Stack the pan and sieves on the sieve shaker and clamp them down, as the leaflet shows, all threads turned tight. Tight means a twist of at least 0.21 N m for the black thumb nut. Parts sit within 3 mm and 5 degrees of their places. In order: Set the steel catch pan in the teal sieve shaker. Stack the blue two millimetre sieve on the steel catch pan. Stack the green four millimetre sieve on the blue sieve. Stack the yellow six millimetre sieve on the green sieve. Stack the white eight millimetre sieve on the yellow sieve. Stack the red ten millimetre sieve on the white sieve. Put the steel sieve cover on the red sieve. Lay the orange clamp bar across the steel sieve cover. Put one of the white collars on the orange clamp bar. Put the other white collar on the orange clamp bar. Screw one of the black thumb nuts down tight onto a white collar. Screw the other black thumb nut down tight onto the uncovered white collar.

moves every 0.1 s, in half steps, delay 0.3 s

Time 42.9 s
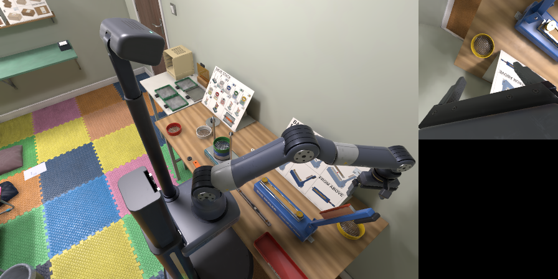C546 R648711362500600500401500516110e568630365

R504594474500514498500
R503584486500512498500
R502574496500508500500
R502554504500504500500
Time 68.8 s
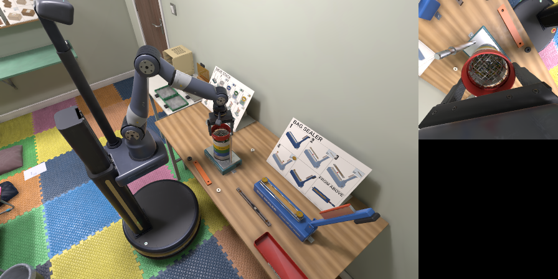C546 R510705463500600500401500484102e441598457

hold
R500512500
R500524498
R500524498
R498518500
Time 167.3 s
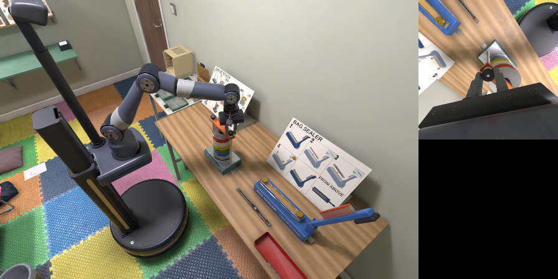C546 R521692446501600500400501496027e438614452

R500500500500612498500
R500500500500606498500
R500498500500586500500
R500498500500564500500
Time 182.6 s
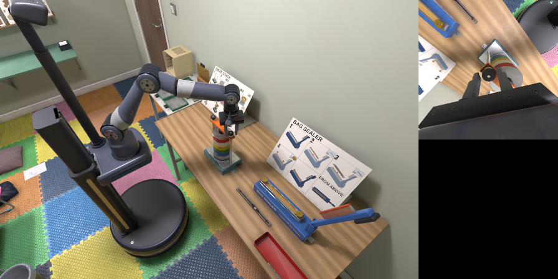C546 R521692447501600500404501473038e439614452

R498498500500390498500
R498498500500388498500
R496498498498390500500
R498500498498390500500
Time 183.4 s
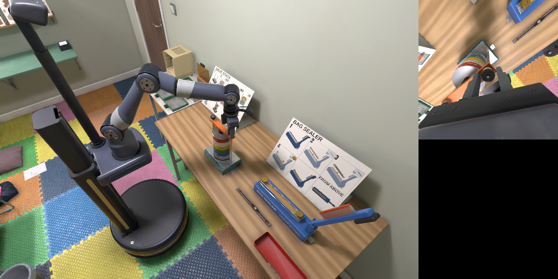C546 R521693446501600500536500407038e438614452

R498500500500390500500
R498498500500390500500
R498498500500390498500
R498498500500388498500
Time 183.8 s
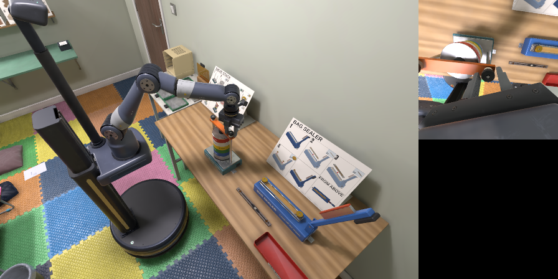C546 R521693446501600500589499454038e439614452

R498498500498388500500
R498498500498386500500
R498500500500392500500
R498500500500412500500
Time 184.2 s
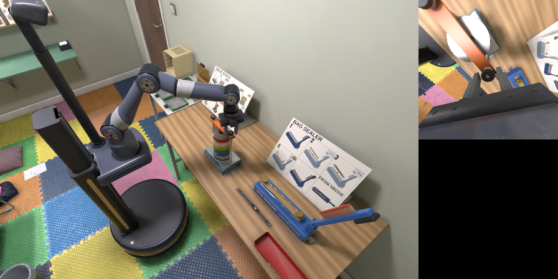C546 R521692446501600501590499544038e439614452

R498498500500442500479
R498498500500488498500
R498498500500536498500
R498498500500576500500
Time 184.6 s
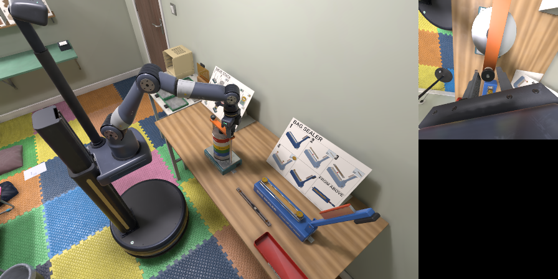C546 R521693446501600500544500590038e439614452

R498498500502598500500
R498498500502610500500
R498498500500612500500
R498498500500612500500
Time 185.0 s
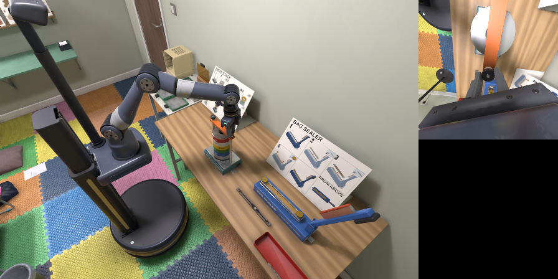C546 R521693446501600500567499574028e438614452

R500498502500610500500
R500498502500610500500
R500498502502610500500
R500498500502610500500
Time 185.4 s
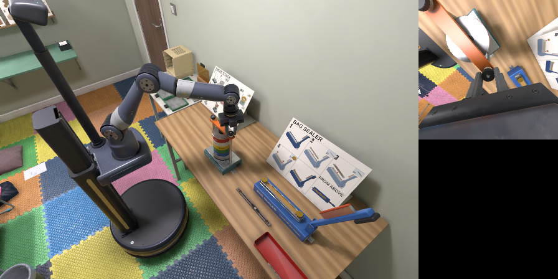C546 R521693446501600500600499500028e438614452

R500498500502610500500
R500498500502610500500
R500498500502610500500
R500500500502612500500
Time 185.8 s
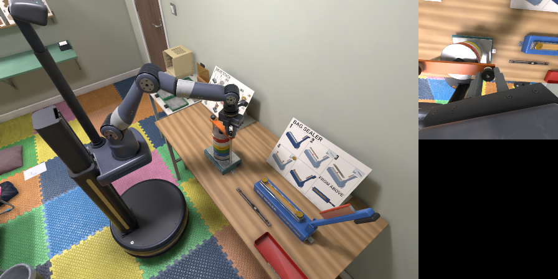C546 R521693446501600500575499434028e438614452

R500500500502610500500
R500500500502612500500
R500500500502612500500
R500500500500612498500
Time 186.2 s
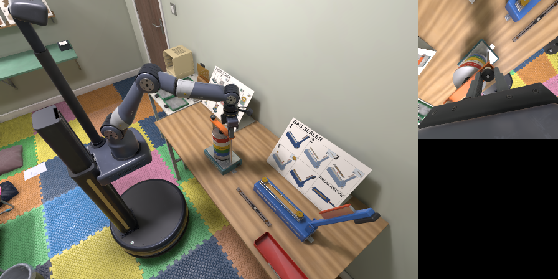C546 R520693446501600500492500400028e438614452

R500500500500612498500
R500500500500610498500
R498498500500458500500
hold
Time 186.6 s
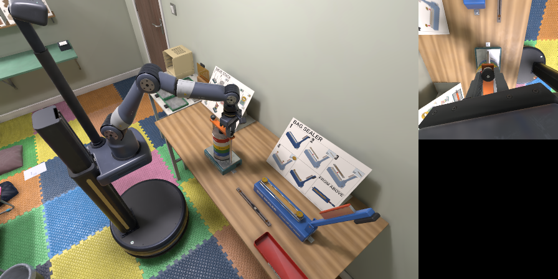C546 R521693447501600500421501439028e439614452

hold
hold
hold
R498498500500522500500
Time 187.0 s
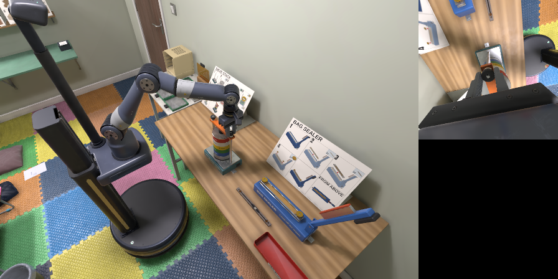C546 R521693446501600500426501433028e438614452

R498498500500542500500
R498498500500550500500
R498498500500550500500
R498498500500532500500
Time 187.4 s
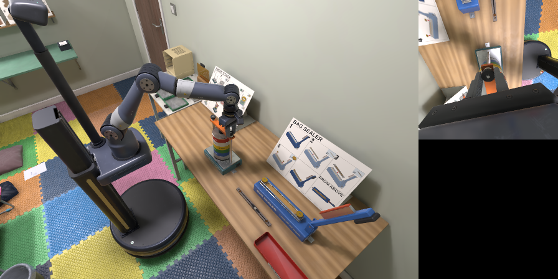C546 R521693446501600500420501441028e438614452

hold
hold
R498498500500506500500
R498498500500514500500
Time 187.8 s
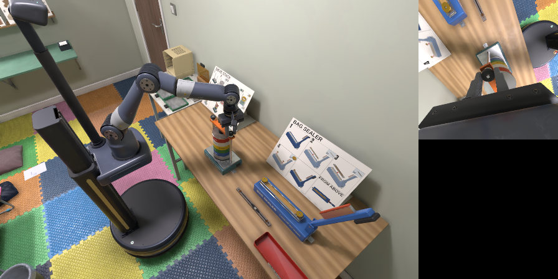C546 R521693446501600500406501465028e438614452

R498498500500516500500
R498498500500514500500
hold
R498498500500504500500
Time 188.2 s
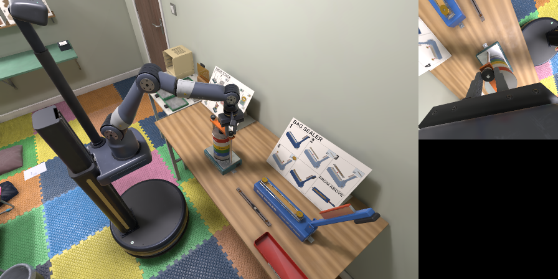C546 R521693447501600500404501471027e438614452

hold
hold
R498498500500508500500
R498498500500514500500
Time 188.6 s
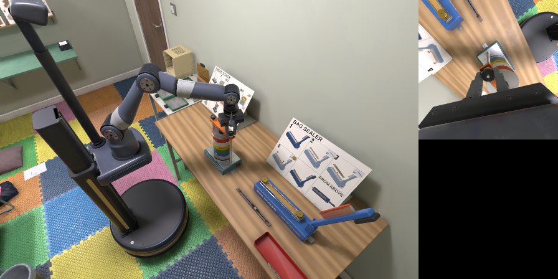C546 R521693447501600500403501475027e438614452

R498498500500516500500
R498498500500516500500
hold
hold
hold
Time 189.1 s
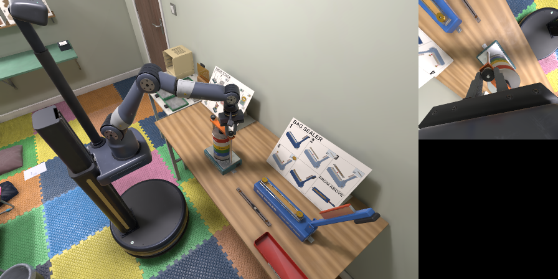C546 R521693447501600500402501482027e439614452

R498498500500502500517
hold
hold
hold
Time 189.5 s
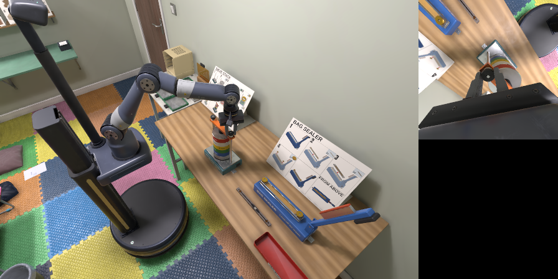C546 R521693447501600500401501485027e439614452

hold
hold
R496480500
R488458499
R462444503
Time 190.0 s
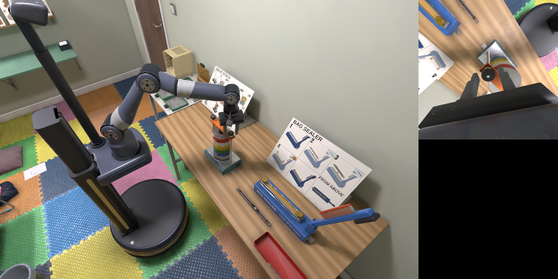C546 R521693447501600500401500486044e439614452

R429442504502500500540
R405454506502500500540
R393466507500500500540
R397476507500500500540
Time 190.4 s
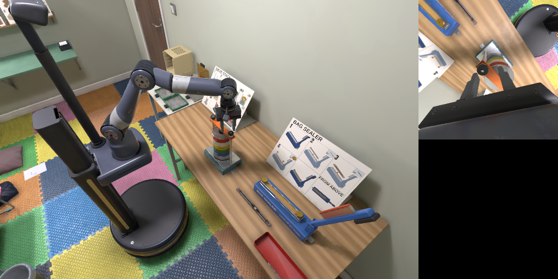C546 R515684447501600500401501486044e434610452

R405480506500500500540
R427484504500500500535
R448488504
R470492503
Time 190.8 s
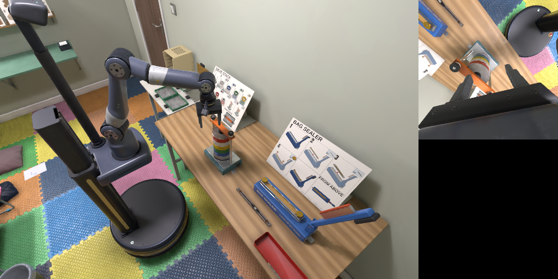C546 R493677448501600500401502486080e414597453

R484494501
hold
R498498500
hold
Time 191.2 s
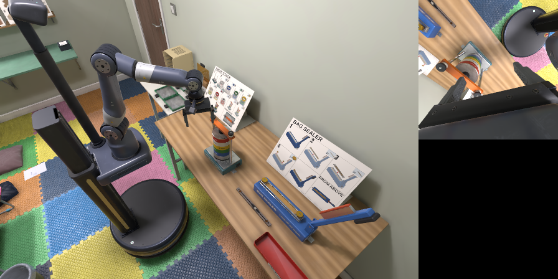C546 R483675449502600500401502486110e402593454

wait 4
R500502500
hold
hold
hold
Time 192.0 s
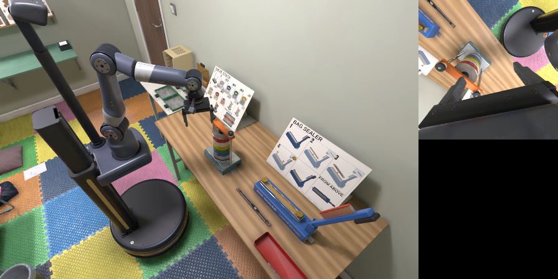C546 R483675449501600500401501486110e402593454

hold
hold
hold
hold
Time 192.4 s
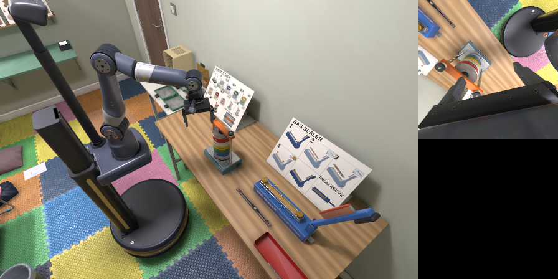C546 R483675449501600500401501486110e402593454

hold
hold
hold
hold
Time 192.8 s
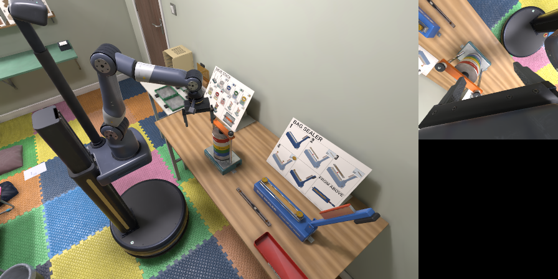C546 R483675449501600500401501486110e402593454

done
